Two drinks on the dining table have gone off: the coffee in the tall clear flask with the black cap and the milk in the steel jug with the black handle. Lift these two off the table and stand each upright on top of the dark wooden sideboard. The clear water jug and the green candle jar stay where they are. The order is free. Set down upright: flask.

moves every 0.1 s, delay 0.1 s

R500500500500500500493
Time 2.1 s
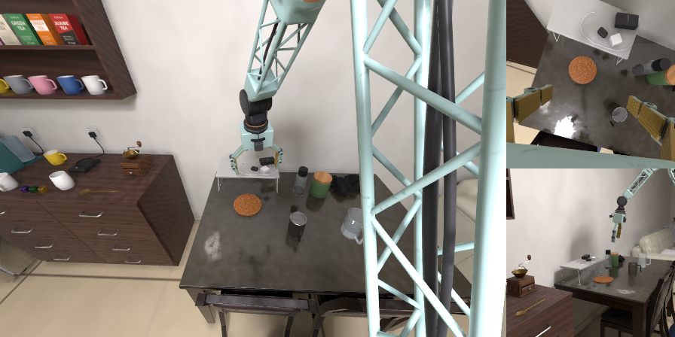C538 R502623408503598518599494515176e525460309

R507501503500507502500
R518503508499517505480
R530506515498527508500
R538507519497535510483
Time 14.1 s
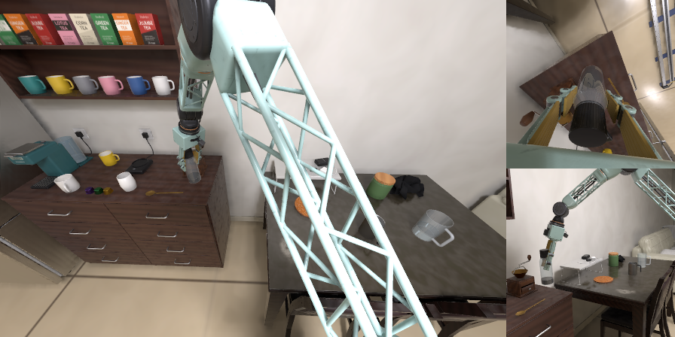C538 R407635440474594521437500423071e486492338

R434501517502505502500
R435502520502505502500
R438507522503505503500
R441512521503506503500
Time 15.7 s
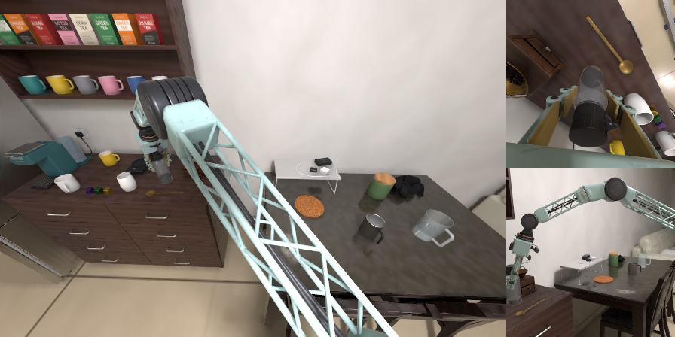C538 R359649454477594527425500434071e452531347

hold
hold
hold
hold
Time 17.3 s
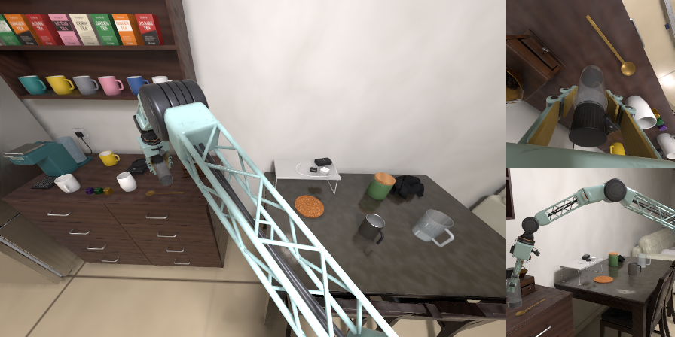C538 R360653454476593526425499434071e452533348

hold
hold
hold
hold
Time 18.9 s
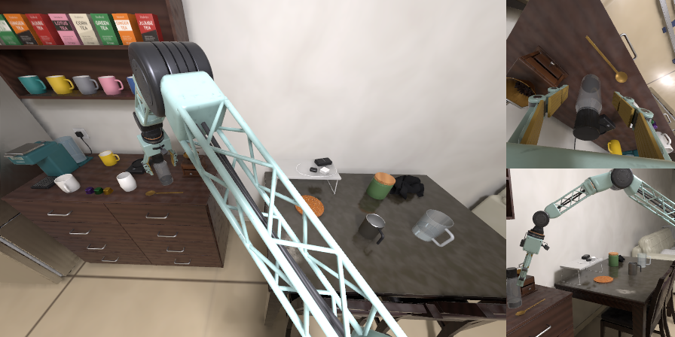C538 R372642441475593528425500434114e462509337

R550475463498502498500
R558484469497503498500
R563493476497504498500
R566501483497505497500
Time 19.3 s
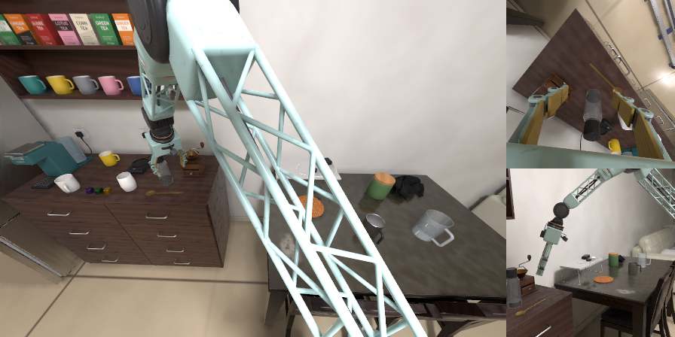C538 R392634428476592530423500437114e473492328

R567505486497505497500
R568507488497505497500
R569507488497506498500
R568507488497507498500
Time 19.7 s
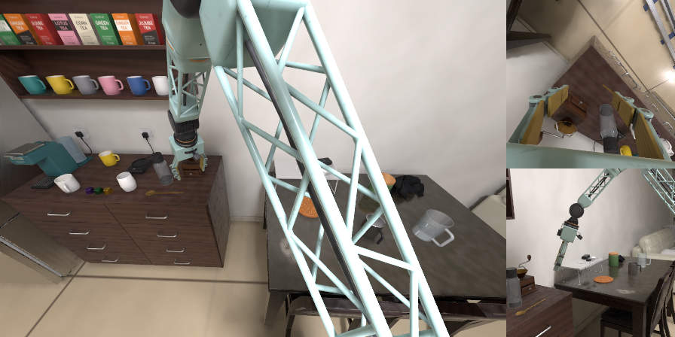C538 R424637421478593530418499443114e491478323

R568506488498507498520
R568507487498507497500
R568507487498508497500
R568507488498508498500
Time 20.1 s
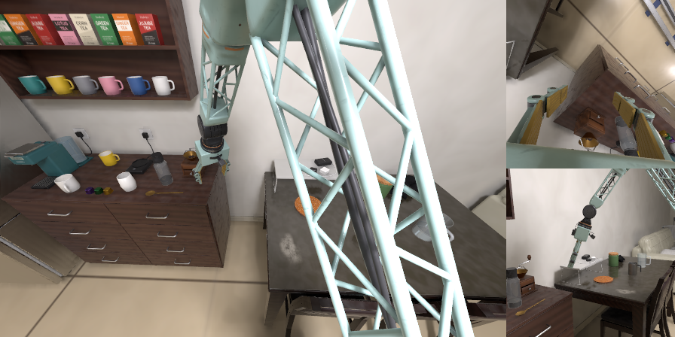C538 R449639416481593532413499451123e501473321

R568507488498508498500
R568506488498509498500
R568507488498509497500
R568507488498510498500
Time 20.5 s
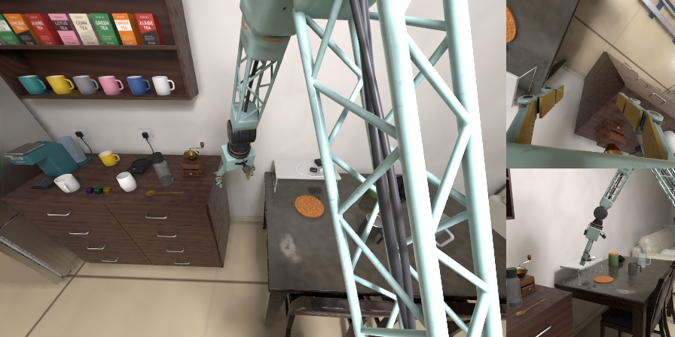C538 R477641410485593533408499462134e514467318

R568507488498510498500
R569507488499510498500
R570507488499511498500
R570507488498511498500
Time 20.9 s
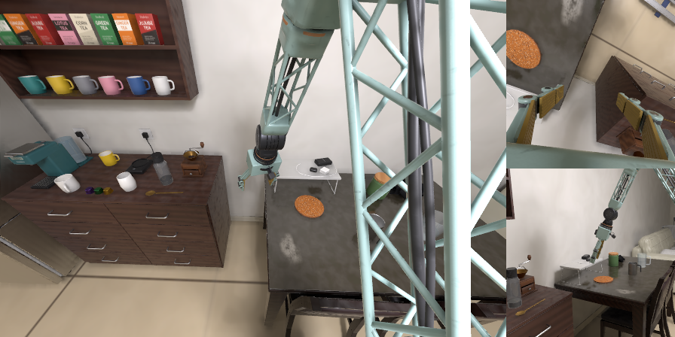C538 R505644404490593534403499475134e527464317

R570507489498511499500
R572506489499512499500
R573507489499513499500
R576508489499513499500
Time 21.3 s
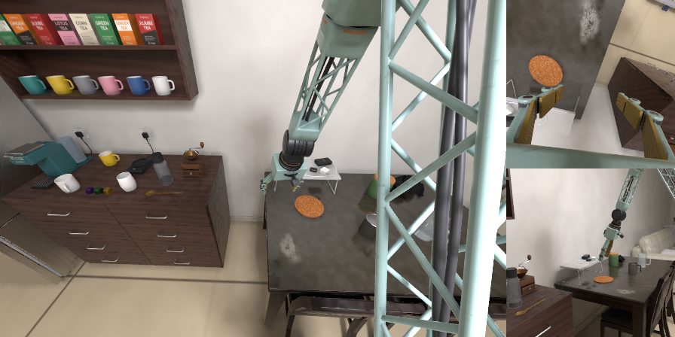C538 R536647397497594535400499494134e542462316

R578508489499512499500
R579507488499512499500
R580507487499513499500
R580507487499513500500
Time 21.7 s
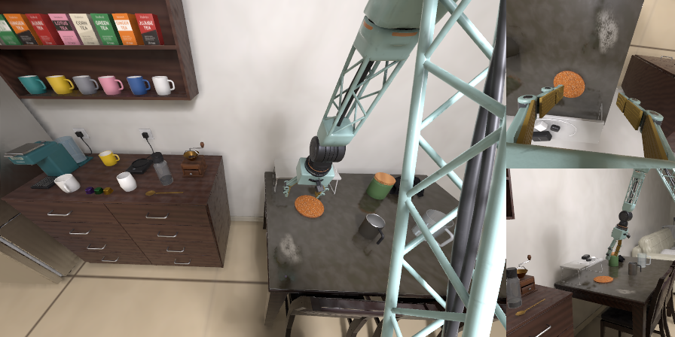C538 R564649392503594534401499512134e556462316

R580508487499513499500
R580509486500513499500
R580509486500513499500
R578511485500514500500
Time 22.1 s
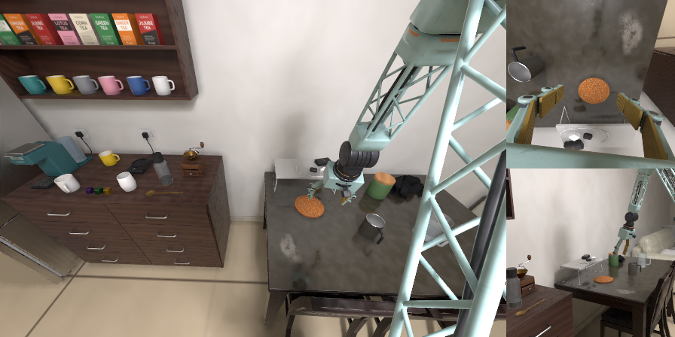C538 R589652387508594532404500527134e568463316

R577514486500514500500
R576515486500514499500
R576517486500513499500
R573521487500512499500
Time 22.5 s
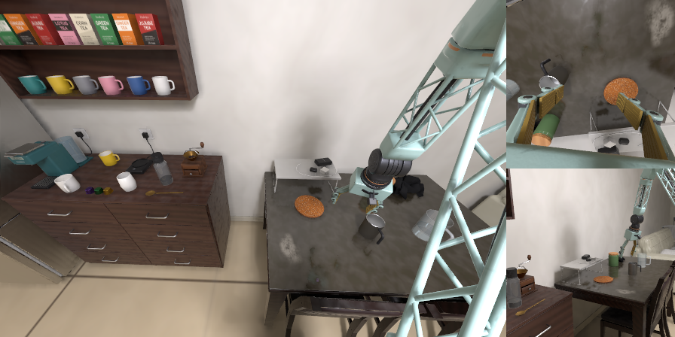C538 R622659381514595529411499546134e590469318

R568526487500511499500
R560529489500510499500
R550528491501508499500
R538526493501506498500
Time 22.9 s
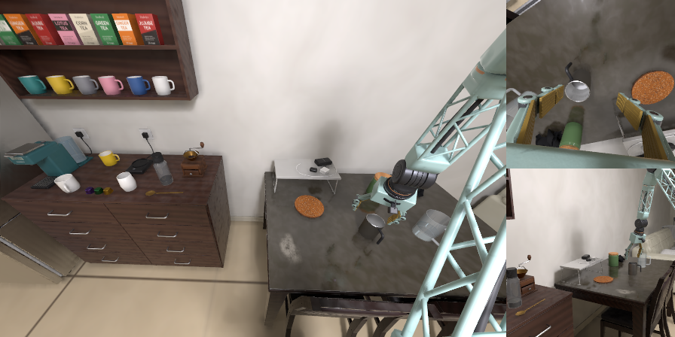C538 R646671376517595526418499558134e609479322

R526519496500504498500
R513509498
hold
hold
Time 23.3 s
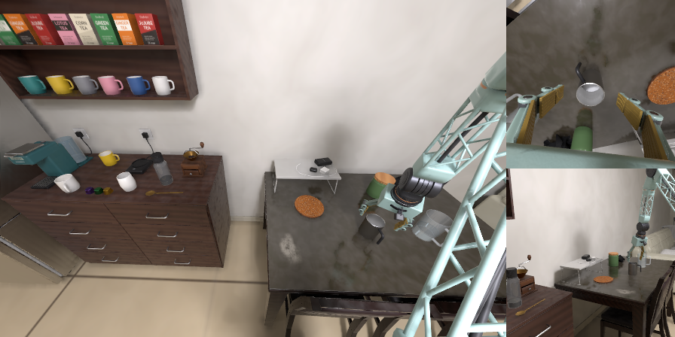C538 R652675374519595526420499561134e614483324

hold
hold
R503512504
R505524507
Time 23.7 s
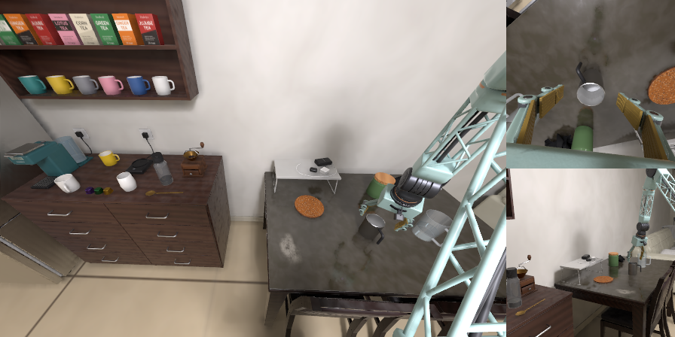C538 R653677375520595526420500561134e615484325

R508536510
R508537510
R507535509
R506530507
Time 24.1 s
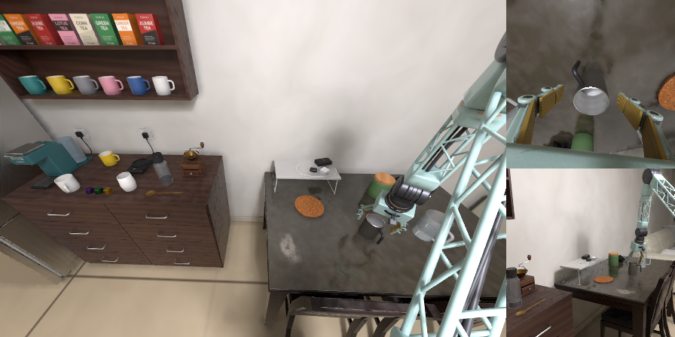C538 R655690378519595525420500561134e621494332

R505521505
R503516504
R501508502
hold
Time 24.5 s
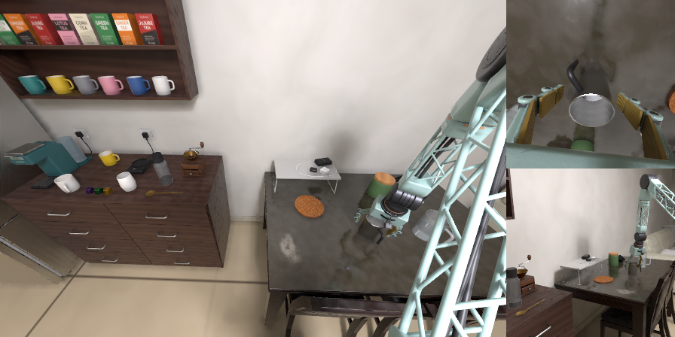C538 R657699380519595525420500561134e626504339

hold
R500499500501500500460
R500500500500500500460
R500500500500500500460
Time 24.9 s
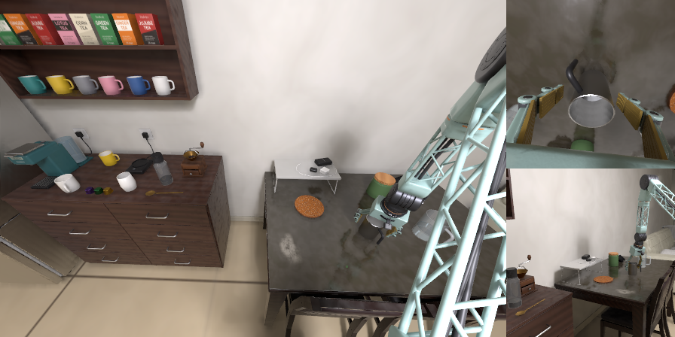C538 R657699380520595526420500561130e626504339

R500500500500500500460
R500500500500500500460
R500500500500500500460
R500500500500500500460
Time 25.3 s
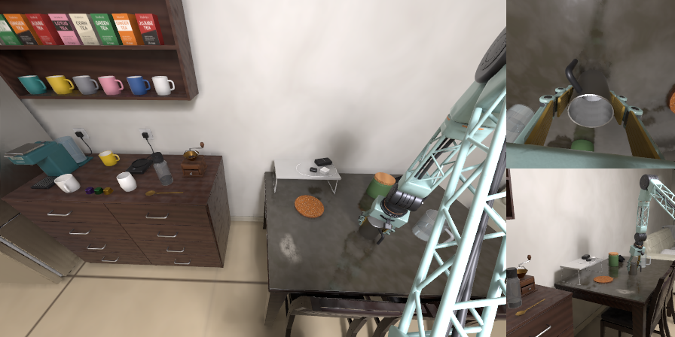C538 R657699380520595526421500561085e626504339

R500501500500500500490
R500499500500500500490
R500493500500500500490
R500485500
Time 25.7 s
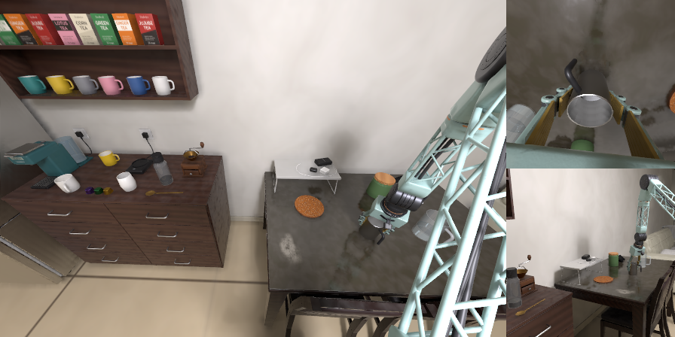C538 R657698380520595526420500561085e625503339

R499474500
R498466501
R492459501500499500500
R487456503500498500500
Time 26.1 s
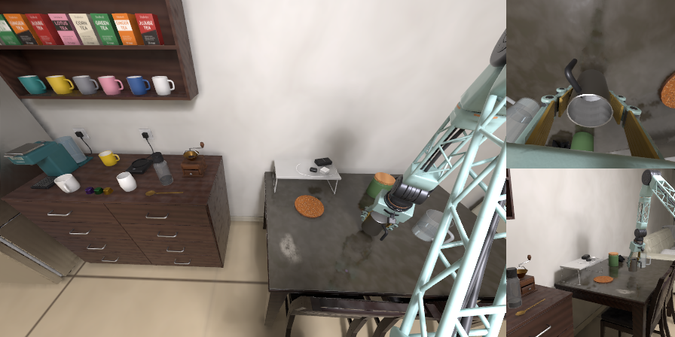C538 R656687381520595526420500561085e622496334

R480457505500497500500
R475462507500496500500
R474470507500495500500
R476478506500496500500
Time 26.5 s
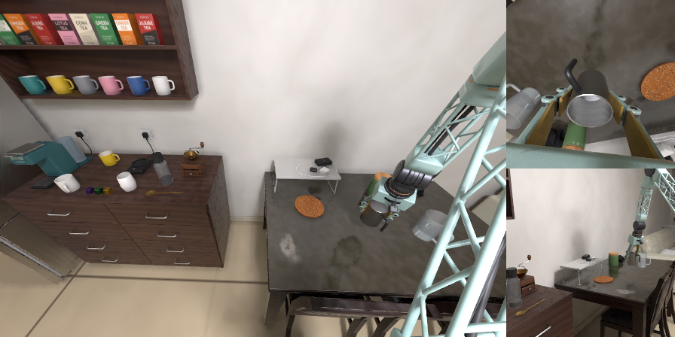C538 R648671383519594527418500557085e610482326

R485489504
hold
R498500502
hold
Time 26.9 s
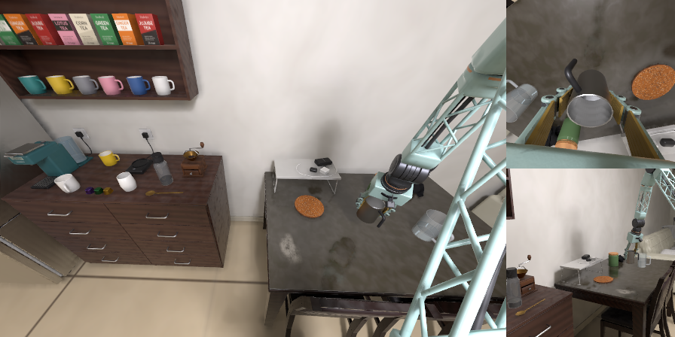C538 R643667384518594528416500554085e603477323

hold
hold
hold
R499499499
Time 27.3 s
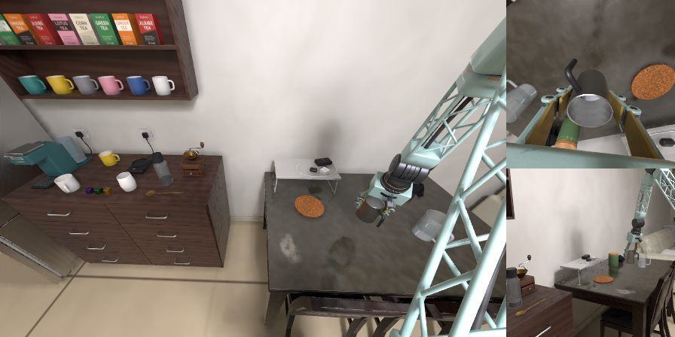C538 R643667384518594528416500554085e603477323

R499500499
hold
hold
hold
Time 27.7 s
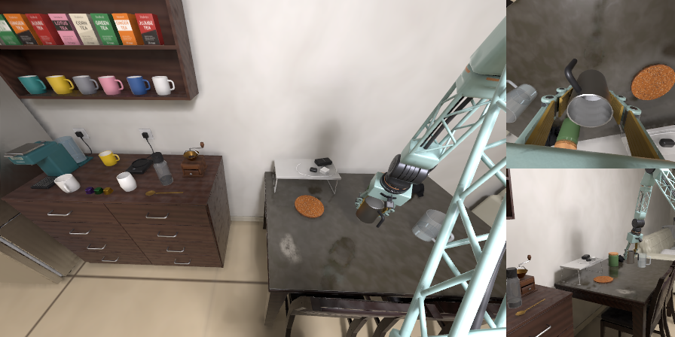C538 R642667384518594528416500554085e603478323

hold
R487496503500498500500
R473494507500495500500
R460492509500493500500
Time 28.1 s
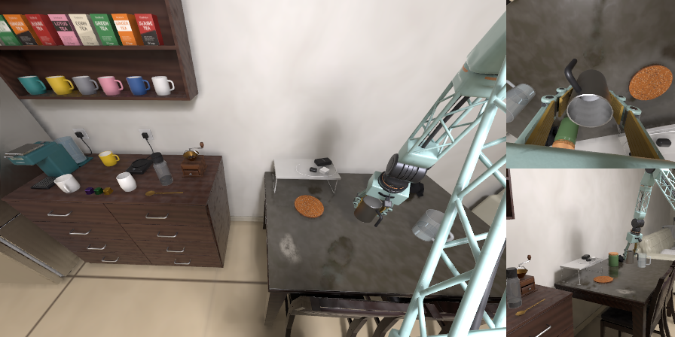C538 R639666385517594528415500552085e602477324

R452491511500492501500
R442489514500490501500
R438489515500490500500
R435489516500489501500
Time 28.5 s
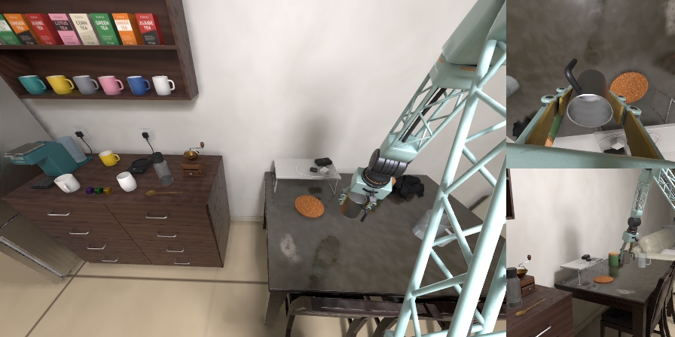C538 R616662391513594530408500540085e587472325

R434490516500489501500
R434491515500489501500
R432493515500489500500
R432493515500488500500
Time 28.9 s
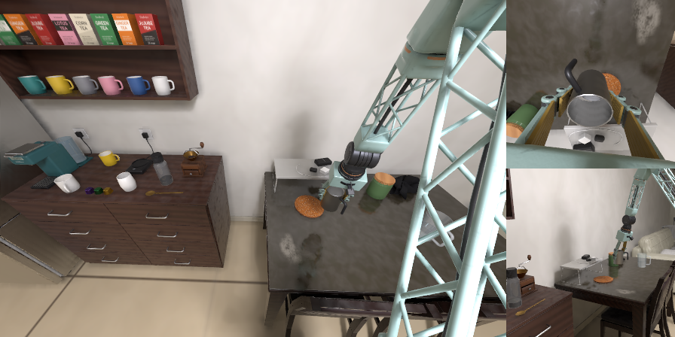C538 R591657397508595531403500525085e572469325

R431493515500489500500
R431494514500489500500
R432494514501489500500
R430495514501489501500
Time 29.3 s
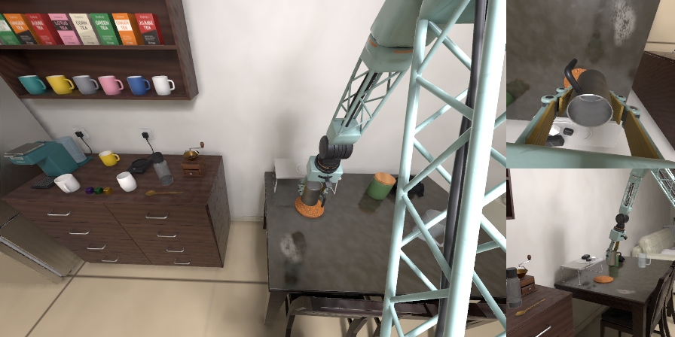C538 R565654404504595532400501509085e557468326

R430496514500489501500
R431496513500489501500
R431495514501489501500
R432495514501490501500
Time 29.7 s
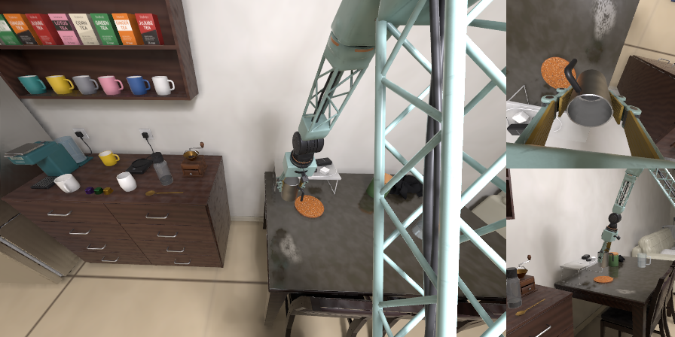C538 R539652410499595532400501494085e543468327

R432495514500490501500
R433497514500490502500
R435497514501490502500
R435497515501490502500
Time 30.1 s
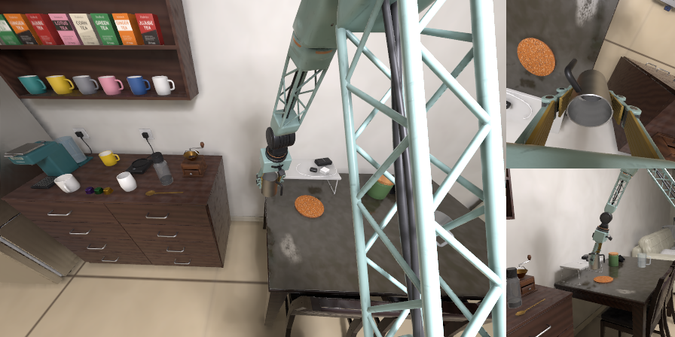C538 R512651417495595531402501481085e529471329

R435497514501491502500
R436498514501491502500
R437499514501491502500
R437499514501492502500
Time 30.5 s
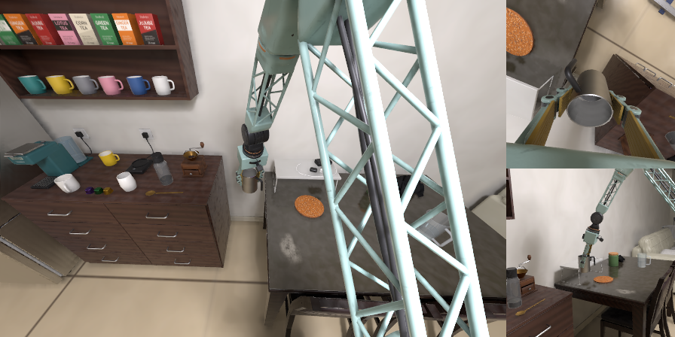C538 R489650423492595530405501470085e519474331

R437499514501492502500
R437499515501492502500
R438499515501493502500
R438499515501493502500
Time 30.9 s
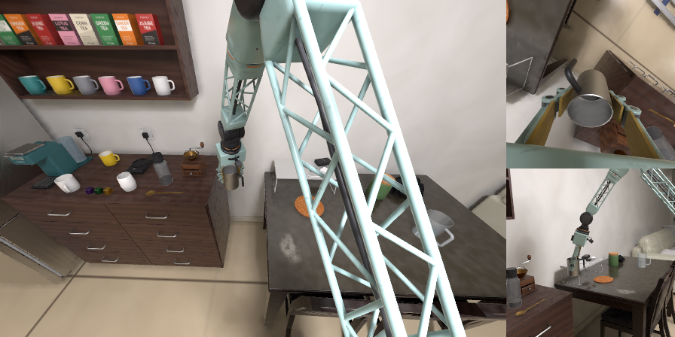C538 R463650429488595529408501460085e506480334

R438499514501493502500
R438499515501493502500
R438502515502494502500
R439506515502494502500
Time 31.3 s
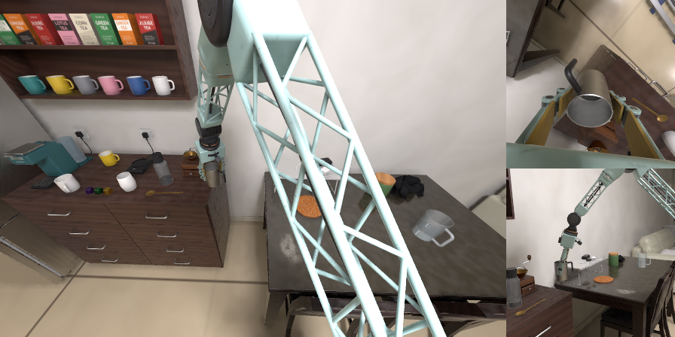C538 R437650435486595527413501451085e493488337

R441512514502495502500
R453521512501496502500
R466525508502497502500
R480524506
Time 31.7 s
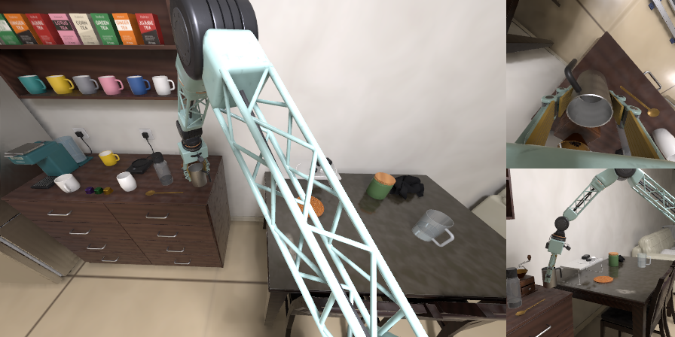C538 R415657441484595526416501446085e480500342

R490519503502499502500
R497510501
hold
R501498500
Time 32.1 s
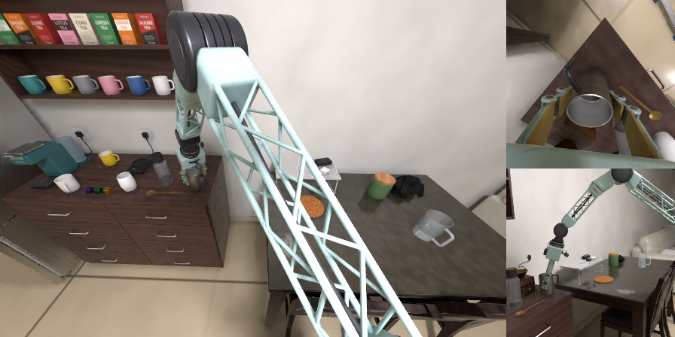C538 R411664442482594527417500445085e476506345

R501499501
hold
hold
hold
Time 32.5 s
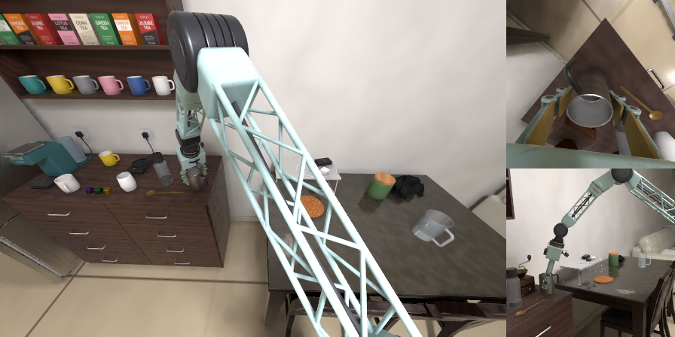C538 R411664442482595527417500445085e476506345

hold
R501498500
hold
hold
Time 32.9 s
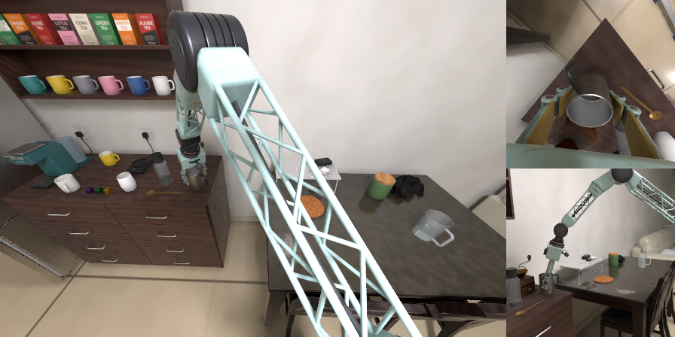C538 R411664442482595527417500445085e476506345

hold
R500500500
R500502500
R500504500
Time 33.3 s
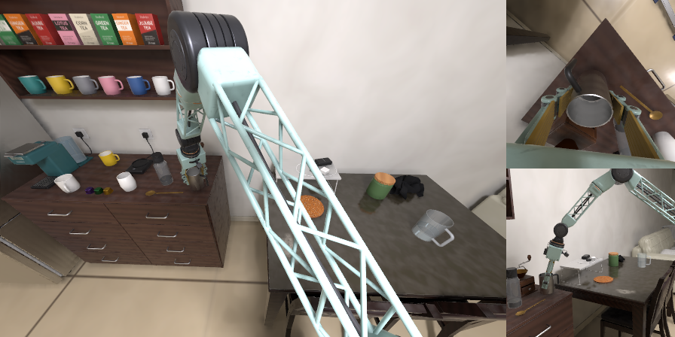C538 R411665442482595527417500445085e476507346

R500505500
R500504500
R500504500
R500499500
